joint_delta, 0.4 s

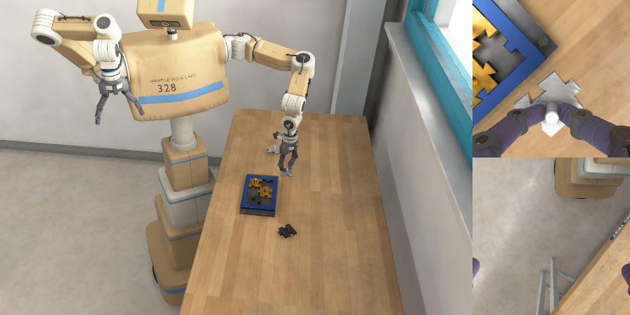R joints -24 146 60 113 -83 52 68, 304 -273 436, 0 0 -100, 0 100 0, 126, tips 0 -74 146, 0 74 147. L joints 88 41 -106 87 -72 -1 66, 409 332 95, -1 -1 -100, -34 94 0, 6, tips 0 12 145, 0 -10 146. Torso joints 629. Base. Camera 1557 -345 1186, -73 29 -62, 37 93 -1

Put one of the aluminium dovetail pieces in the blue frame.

R500499500501500501500500 L489300510313490533501494t500477488i500531481 B500500500
